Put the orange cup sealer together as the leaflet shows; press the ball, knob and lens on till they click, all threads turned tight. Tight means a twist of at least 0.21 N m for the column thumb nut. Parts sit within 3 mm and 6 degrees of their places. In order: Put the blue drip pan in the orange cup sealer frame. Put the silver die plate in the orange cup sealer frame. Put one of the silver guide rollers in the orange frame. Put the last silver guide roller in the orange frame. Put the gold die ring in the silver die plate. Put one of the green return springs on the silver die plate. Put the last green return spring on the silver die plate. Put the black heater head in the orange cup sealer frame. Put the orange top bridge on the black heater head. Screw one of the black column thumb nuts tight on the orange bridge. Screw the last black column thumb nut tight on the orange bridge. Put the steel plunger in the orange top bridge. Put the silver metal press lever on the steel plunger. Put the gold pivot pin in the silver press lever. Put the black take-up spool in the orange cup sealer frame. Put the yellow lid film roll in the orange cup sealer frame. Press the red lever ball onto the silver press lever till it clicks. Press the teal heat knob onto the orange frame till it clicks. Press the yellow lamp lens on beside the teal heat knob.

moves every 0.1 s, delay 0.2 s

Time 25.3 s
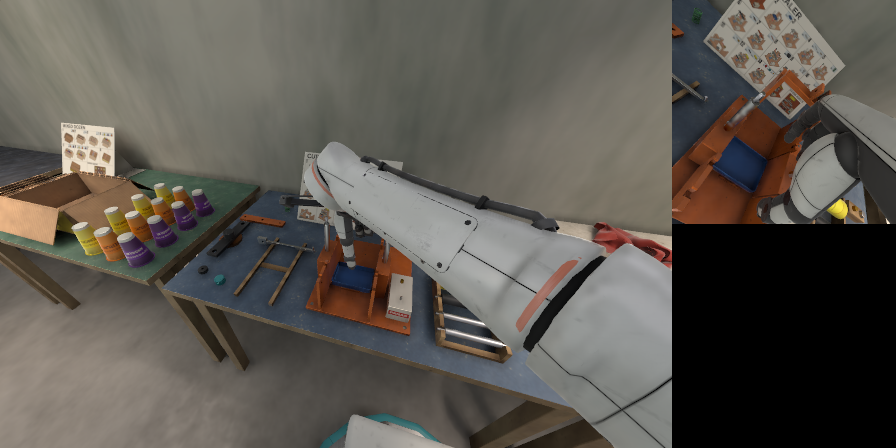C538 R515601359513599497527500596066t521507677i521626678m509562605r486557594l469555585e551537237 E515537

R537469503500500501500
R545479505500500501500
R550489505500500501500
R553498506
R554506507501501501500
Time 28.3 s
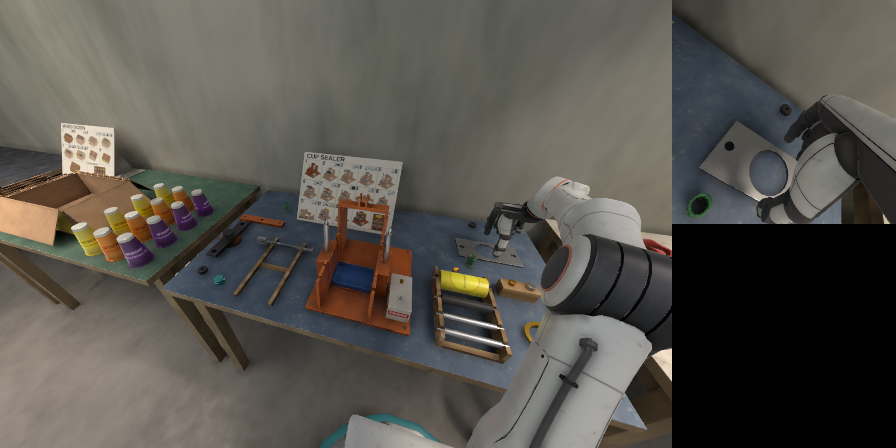C538 R643637402499600499527501596066t521507677i521626678m509562605r486557594l469555585e579555287 E515537

R499499500
hold
R499502500t500505500i500495500
R499507501t500504500m500500499r500500499l501500499
R499512503t500502500i500497500m500500501r499500500l501500500
R499514503t500502500i500497500m500500501r500500499
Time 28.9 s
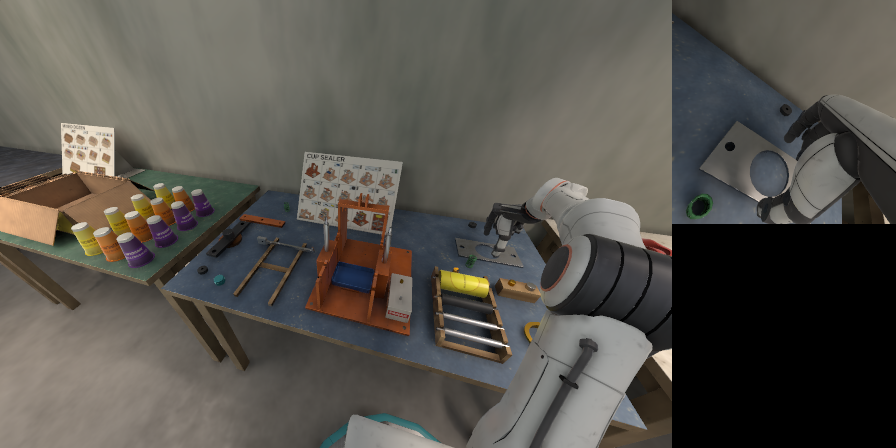C538 R643638402500600500527500596064t521508677i521625678m509562605r486557594l469555585e578554287 E515537

R499513502i500499500r500501500
R499511501
R499508500
R499506500
R500504500
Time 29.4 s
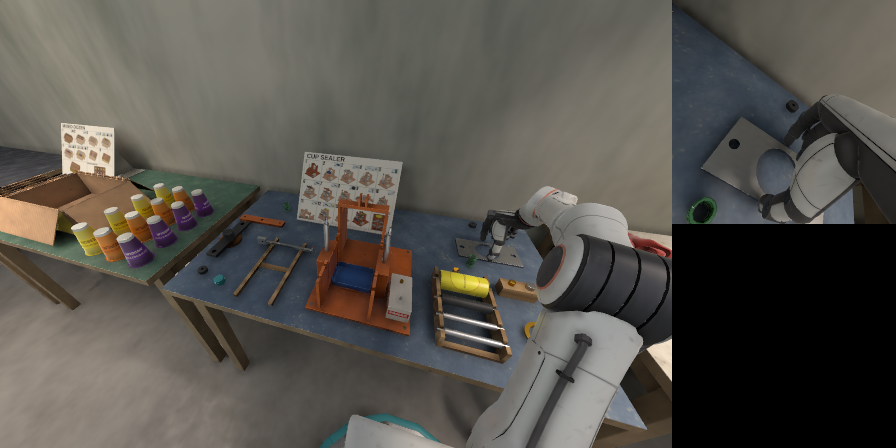C538 R642645404500600500527500596058t521512677i521621678m509562606r486557594l470555585e579556289 E515537

hold
hold
Rt500503500i500496500
Rt500505500i500494500
hold
Rt500505500i500494500
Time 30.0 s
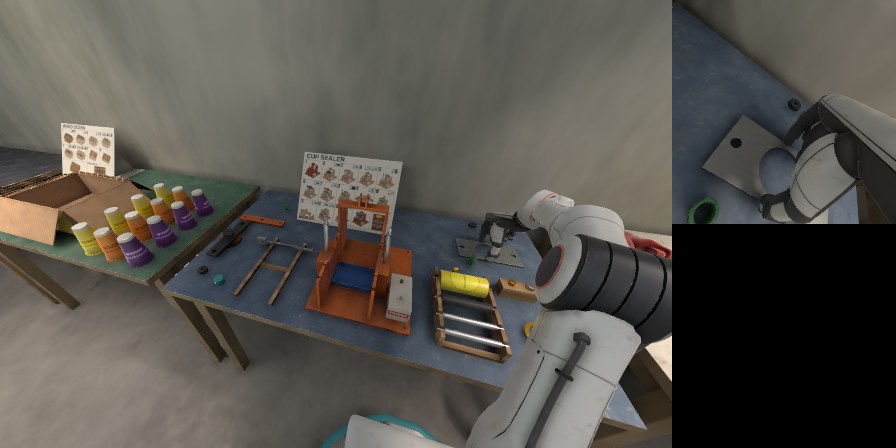C538 R642647404500600500527500596057t521512677i521620678m509562606r486558594l470555585e580556289 E515537

Rt500505500i500495500
Ri500495500
R499501498t500499500i500499500
Rt500508500i501491500m500500498r500500498l500501499
Rt501517499i502483499m500499495r500500496l500500496
Rt501523497i502476497r500500496l501500496
R499501499t501523497m500500495r500500496l501501496
Ri502476497m500500495r500500496l501501496
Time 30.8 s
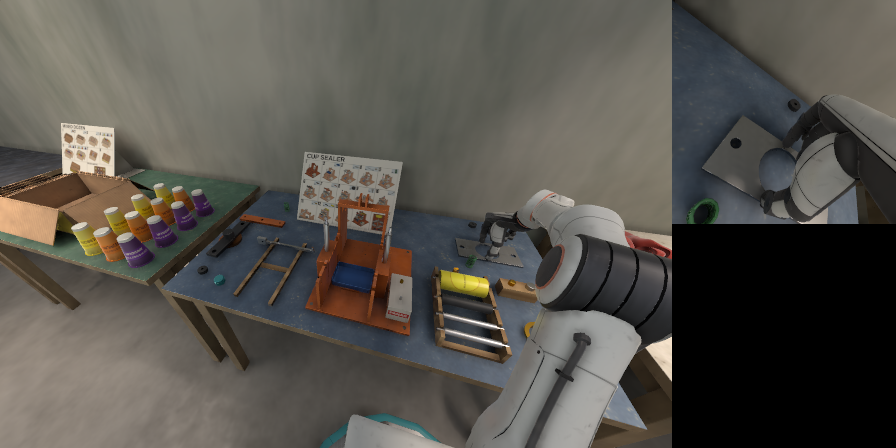C538 R642646404500600500527500596049t521518677i521615678m509561602r486557591l470556582e579556289 E515537

Rm500500496r500501496
Rm500500496r500501496l500501497
Rm500500496r500501496l500501497
Rm500500496r499501496l500501497
Rm500501496r499501496l500501497
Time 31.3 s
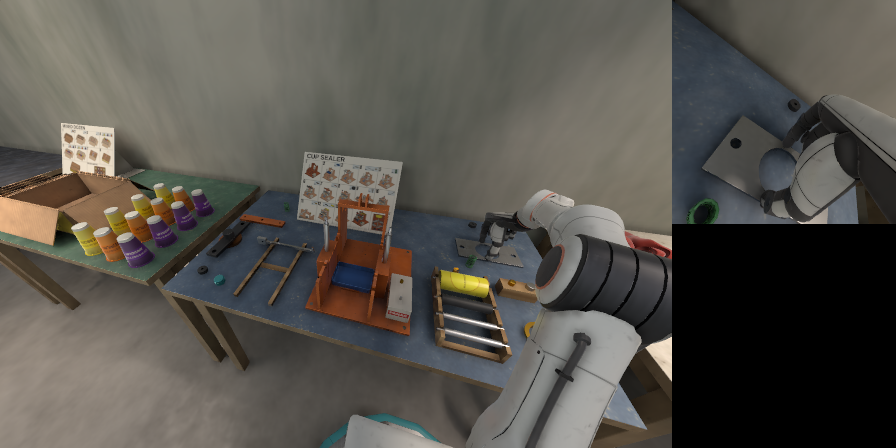C538 R642646404500600500527500596049t521517677i521615678m509561596r486558585l470557577e579556289 E515537

hold
R499500499m500502498r500502498l500501498
hold
hold
R500497499
R500493499
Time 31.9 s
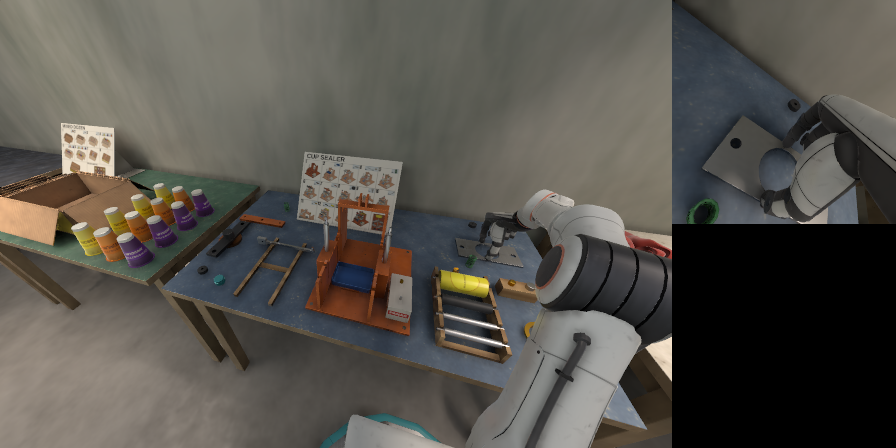C538 R642646404500600500527500596050t521517677i521615678m509564590r486560580l469559572e579556289 E515537

R500486499
R499479499
R498477501
R495478502
R491478503
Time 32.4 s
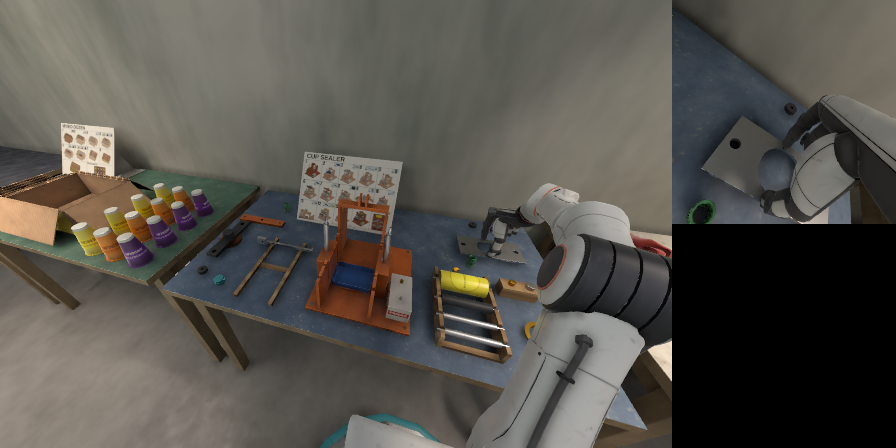C538 R642641404500600500527500596050t521517677i521615678m509564590r486560579l469559572e579556288 E515537

R487475503
R482472503
R478468502
R474464499
R470461497
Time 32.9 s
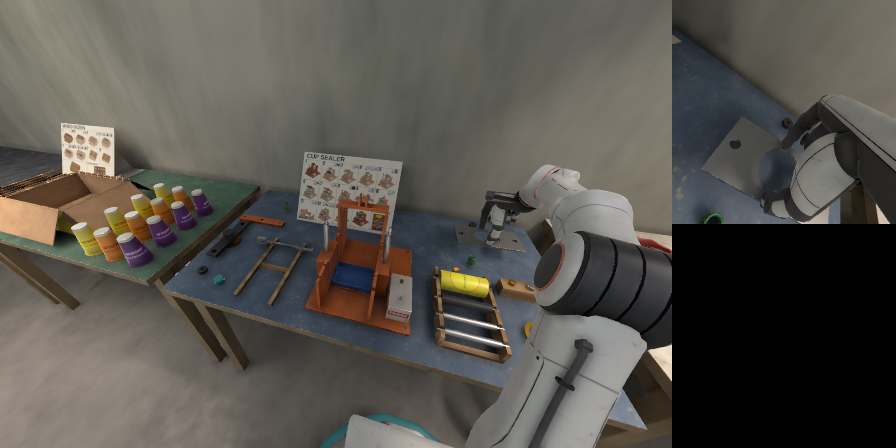C538 R635628406500600500527500596050t521517677i521615678m509564590r486560579l469559572e575553287 E515537

R466460495
R464460493
R462461490
R462462489
R461463487
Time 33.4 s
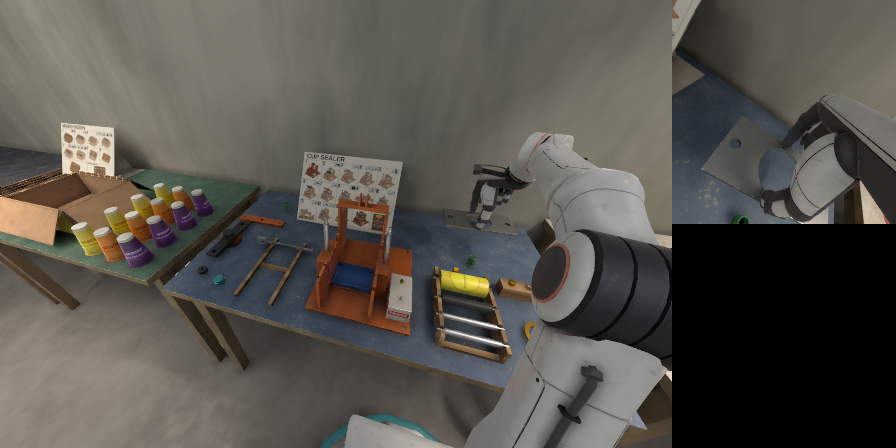C538 R618608403500600501527499596050t521517677i521615678m509564590r486560579l469559572e566546279 E515537

R460465485
R458467484
R458468484
R458471483
R458472482
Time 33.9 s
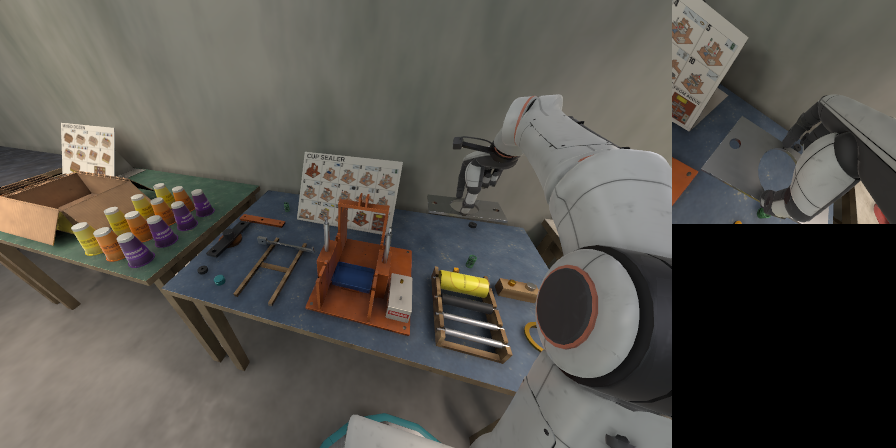C538 R594588395500600501527499596050t521517677i521615678m509564590r486560579l469559572e554539265 E515537

R456473480499500501500
R455475480
R454477480
R454479480
R453482479
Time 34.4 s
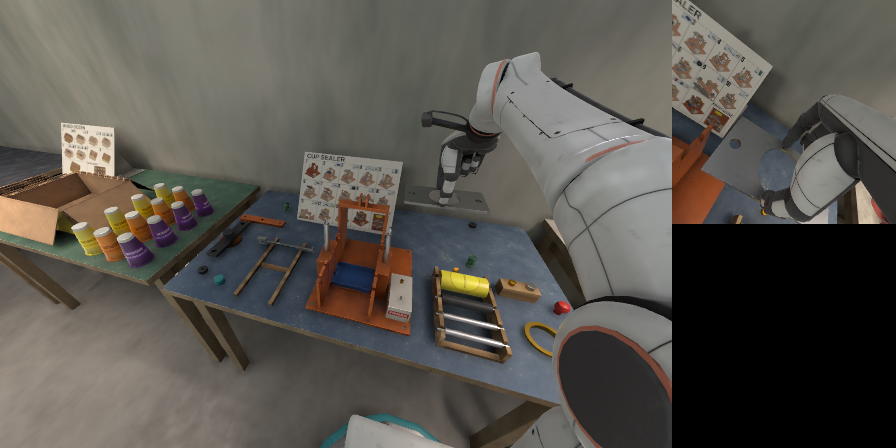C538 R572576386500600501528499596050t521517677i521615678m509564590r486560579l469559572e549537255 E515537

R453484480
R452487480
R451490481
R450495482
R450498484
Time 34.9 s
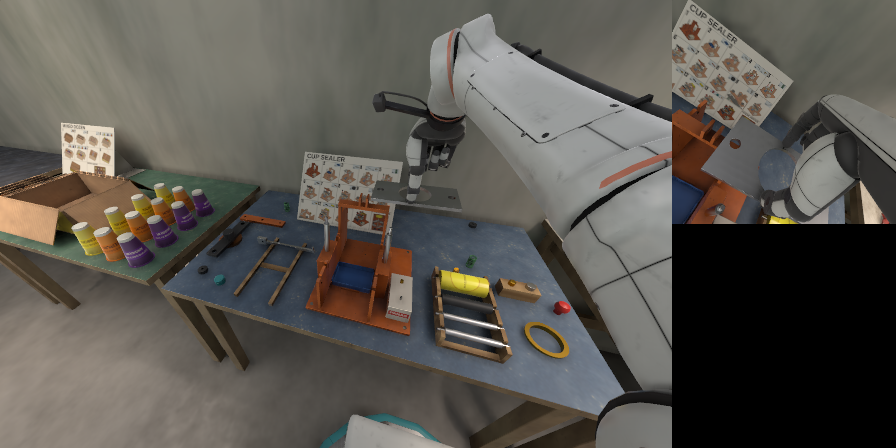C538 R544567375500600501528499596050t521517677i521615678m509564590r486560579l469559572e547537243 E515537

R455502487
R461505490
R467508494
R472510496
R478511499
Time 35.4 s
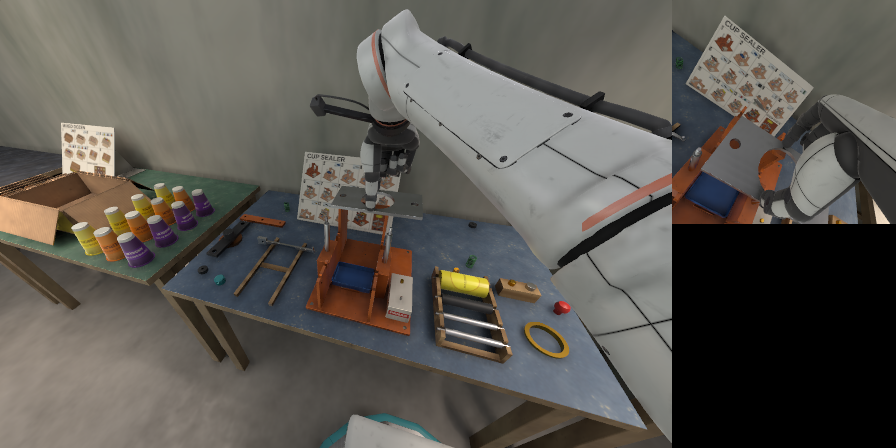C538 R522569369500600501528499596050t521517677i521615678m509564590r486560579l469559572e548537241 E515537

R483512500
R490514502
R496516502500500500500
R500514502
R501511501
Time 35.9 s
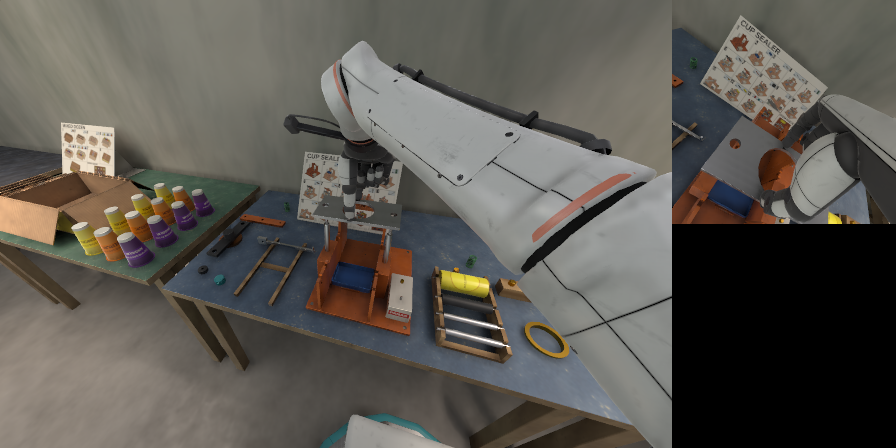C538 R512576369500600500527500596050t521517677i521615678m509564590r486560579l469559572e547537243 E515537

R501505500
hold
R501498499
hold
R501499500
R501501500
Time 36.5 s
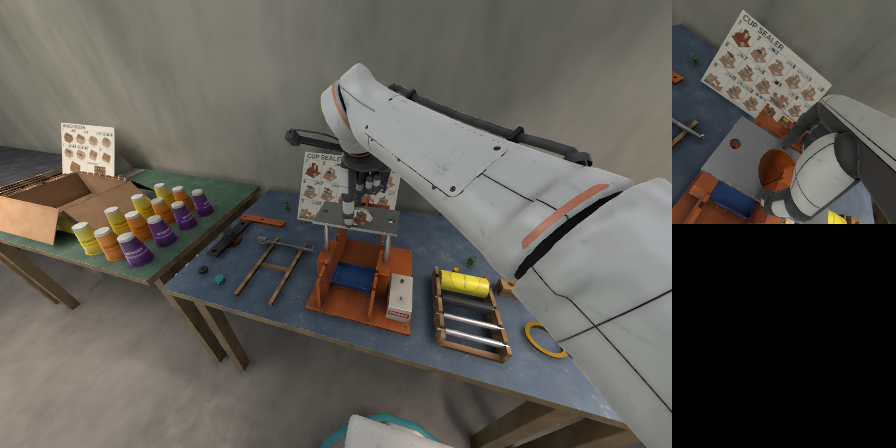C538 R512581369500600500527500596050t521517677i521615678m509564590r486560579l469559572e547537242 E515537

R502503500
R502503499501500501500
R502502499
R503503500
R502504500
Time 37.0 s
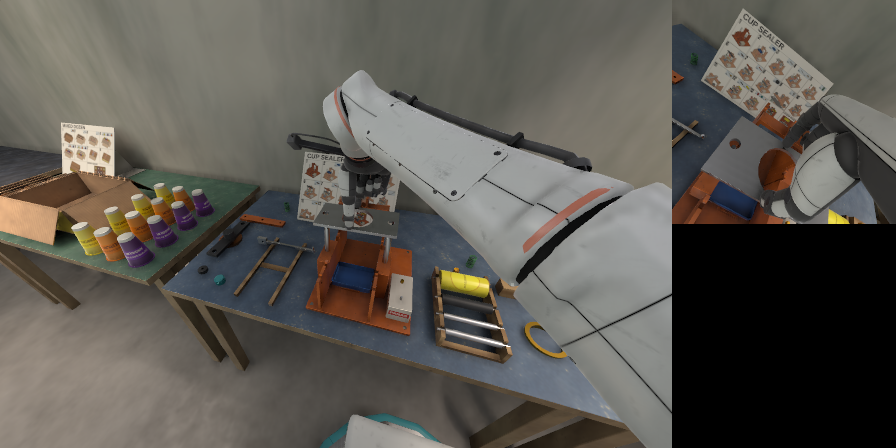C538 R512583370499600501527500596050t521517677i521615678m509564590r486560579l469559572e548537242 E515537

R502503500501500501500
R501503499
R501503499
R501503499
R501503499
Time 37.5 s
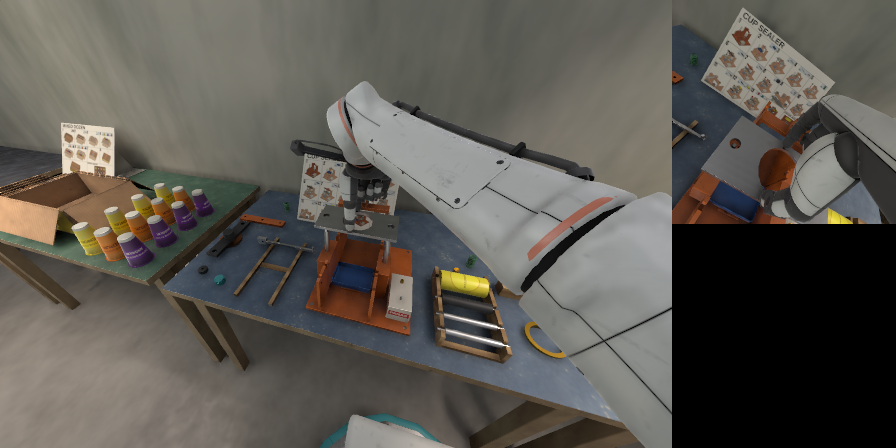C538 R513586370498600501527499596050t521517677i521615678m509564590r486560579l469559572e548537241 E515537

R501503499
R501503499
R501504499
R501504499
R501503500
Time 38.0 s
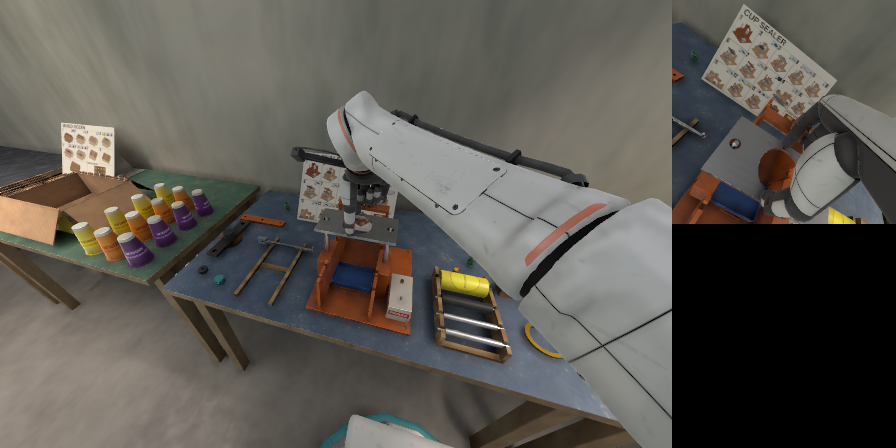C538 R513588370498600501527499596050t521517677i521615678m509564590r486560579l469559572e548537240 E515537

R501503500
R501504499
R501504499
R501503499
hold
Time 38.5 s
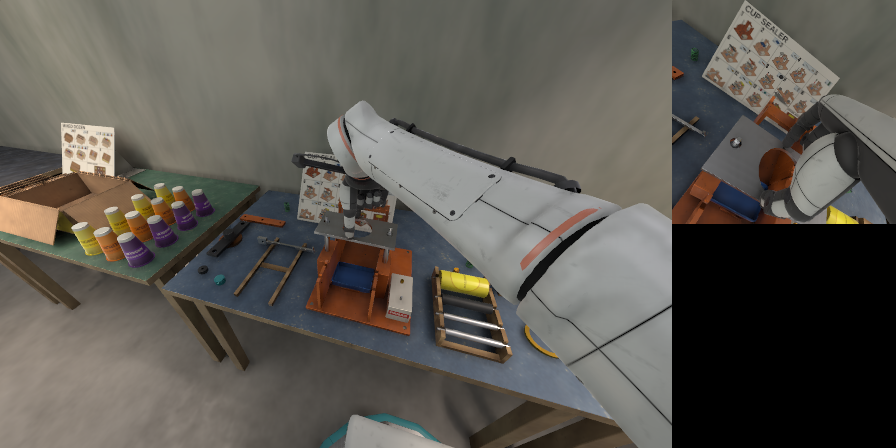C538 R513592370498600501527499596050t521517677i521614678m509564590r486560579l469559572e548537240 E515537

hold
hold
hold
hold
hold
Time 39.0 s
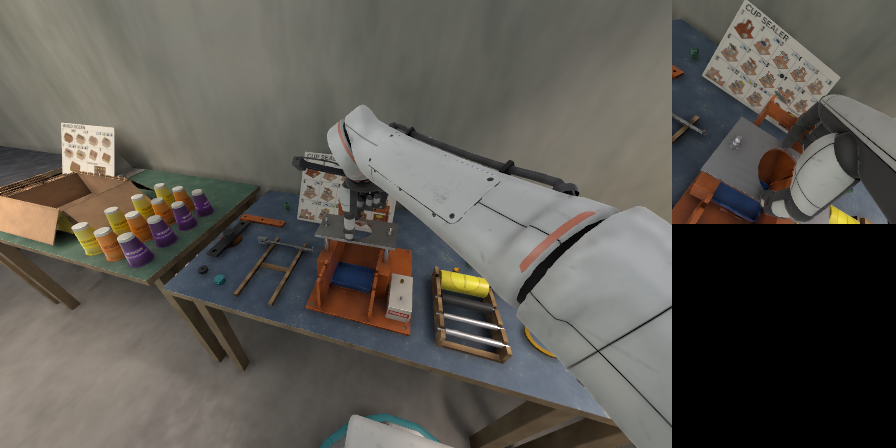C538 R513592370498600502527499596050t521517677i521614678m509564590r486560579l469559572e548537240 E515537

hold
R500513498
R500527498
R500534499
R501532499500500500500
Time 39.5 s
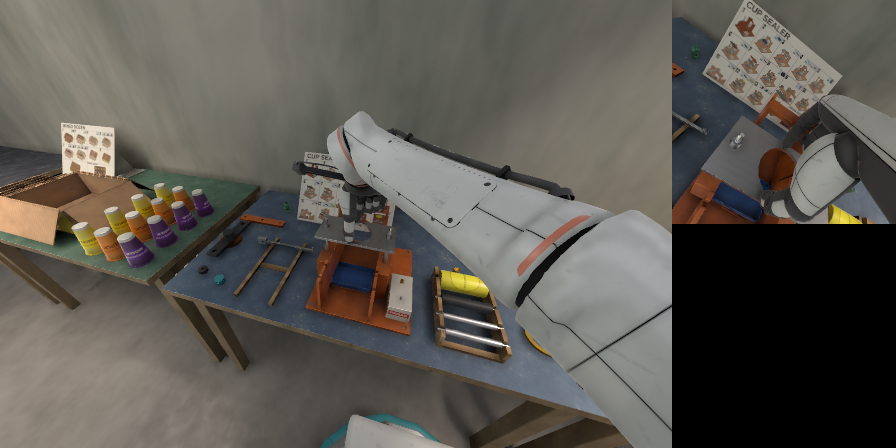C538 R513597370498600501527499596050t521517677i521615678m509564590r486560579l469559572e548537240 E515537

R501529499
R501524499
R500516499
R500509499
R501506499
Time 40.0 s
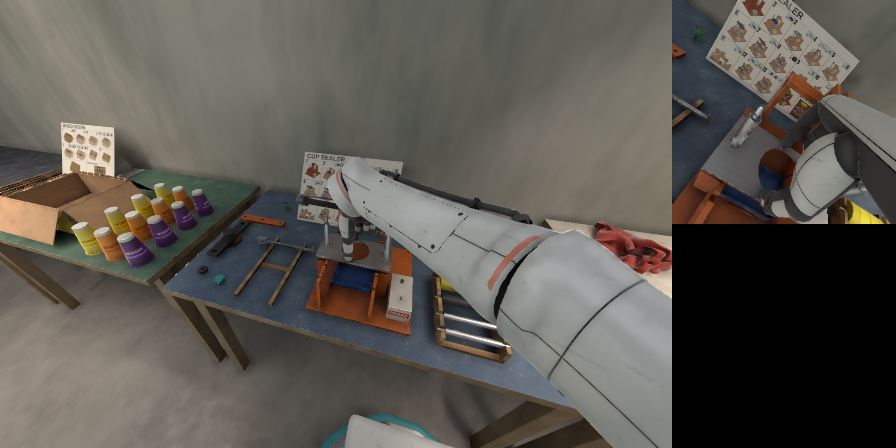C538 R513613370498600501527500596050t521517677i521615678m509564590r486560579l469559572e548537240 E515537

R501505499
R501502499
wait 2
R500500499t501521498i502479498r500500501l500500501
Rt500511499i501489499m500499506r500499502l501500504
Rt500499500i500501500m500501510r500498507l501497510
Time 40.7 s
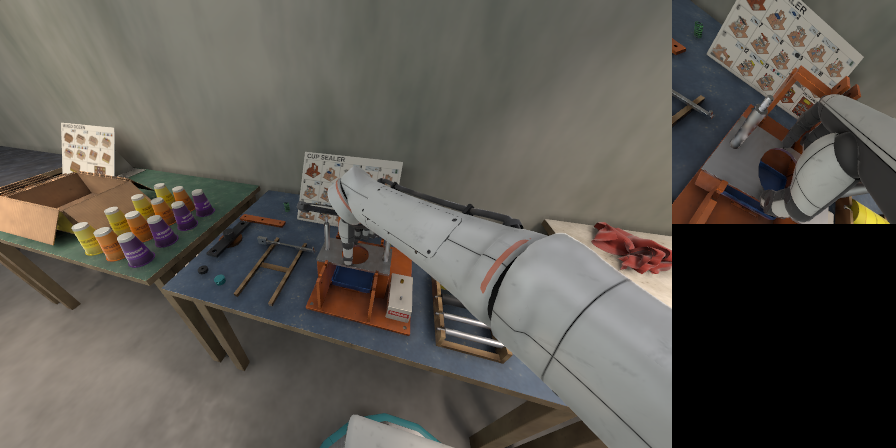C538 R513616370498600501527500596050t521517677i521615678m509564590r486560580l469559572e548537241 E515537

Rt500495500i500505500m500499513r500497512l501498506
Rt500494500i500506500m500499510l500499503
Rt500494500r500499506l500500502
Ri500503500
Ri500500499l500500502
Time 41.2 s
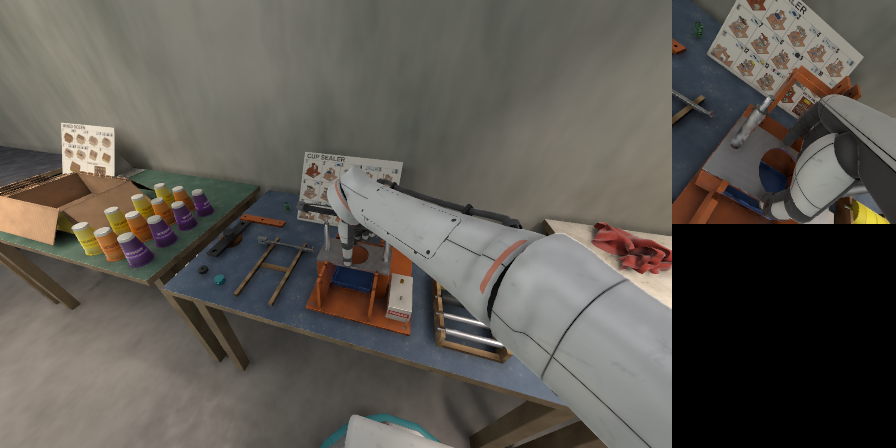C538 R512616370498600501527499596056t521513677i521620678m509562605r486557592l469557580e548537241 E515537

R501497499t501500500l501499503
R501492499t500507500i500495500m500500498r500501499l501499501
R500487497t500501500i500499501m500499500r500501500l501499501
R499484495l500500501
R499484493t500498500i500502500m500500501r500500501
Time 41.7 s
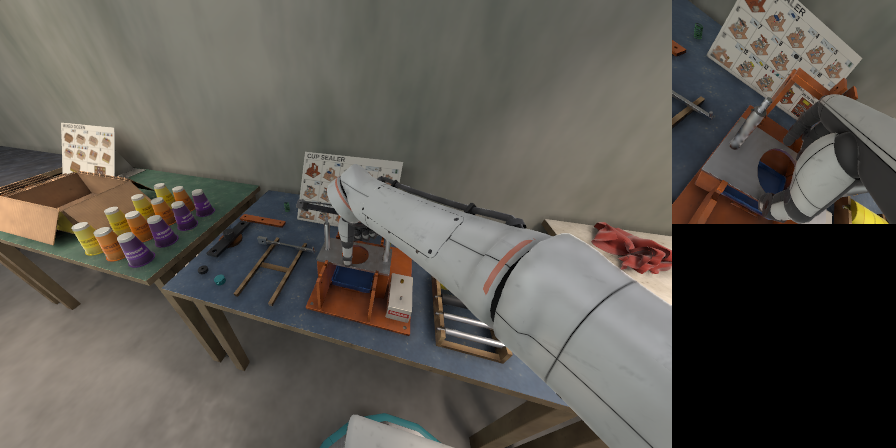C538 R512614370498600501527499596054t521515677i521618678m509562605r486557593l470556584e548537240 E515537

R499486494
R500491496
R500496498
hold
hold
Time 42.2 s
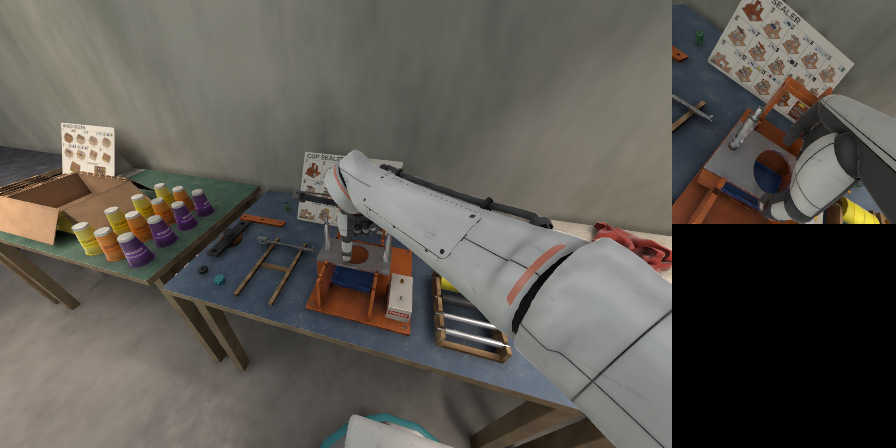C538 R512608367498600501527499596057t521513677i521620678m509562606r486557594l469556585e549537238 E515537

hold
B496500500
B486500500
B473500500
R501498497 B459499500
B449499500
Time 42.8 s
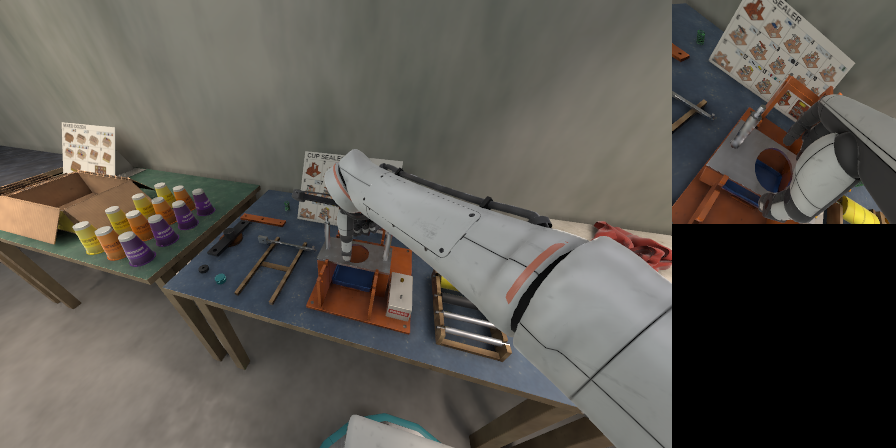C538 R511608367498600501527500596057t521513677i521620678m509562606r486557594l469556585e549537235 E515537

B442499500
B440499500
B443499500
B450499500
B460499500
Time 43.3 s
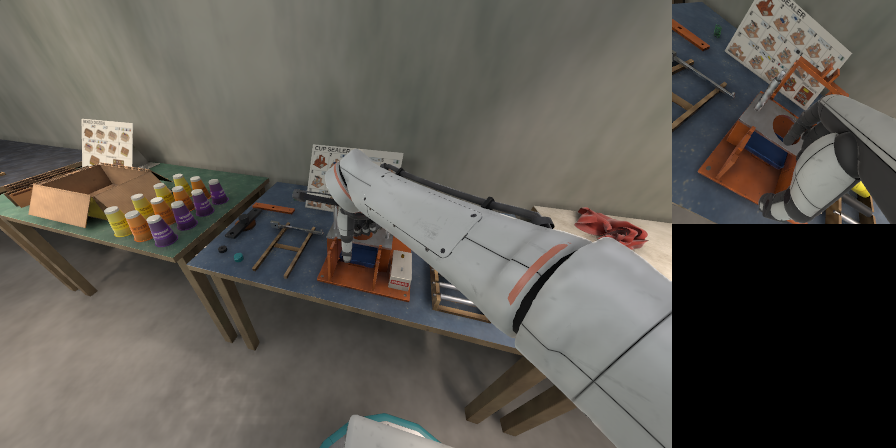C538 R512607367498600501527499596057t521513677i521620678m509562606r486557594l469556585e549537238 E515537

B472499500
B486500501
hold
hold
hold
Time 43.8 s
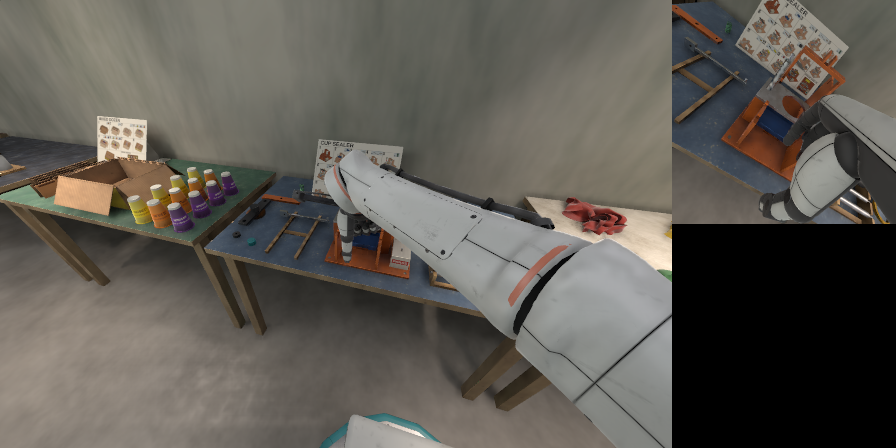C538 R512607367498600502527499596057t521513677i521620678m509562606r486557594l469556585e550537238 E515537

hold
R514498498t500501500i500499500
R529497497t500506500i500493500
R542497498501500500500t500511500i500488500
R549499499t500511500i500488500
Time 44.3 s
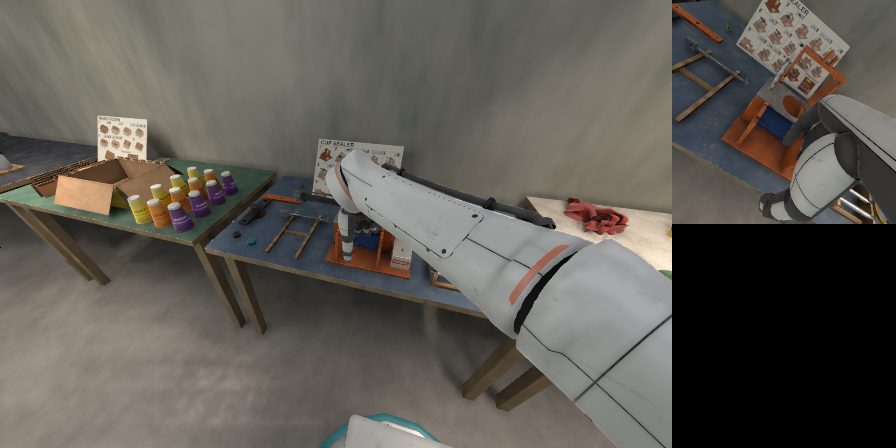C538 R514607367498600501527499596056t521513677i521620678m509562606r486557594l469556585e550537237 E515537

R552501500501500499500t500510500i500488500
R553504500t500510500i500488500
R552507500t500510500i500494500
R551509501t500509500i500494500
R551512500t500504500
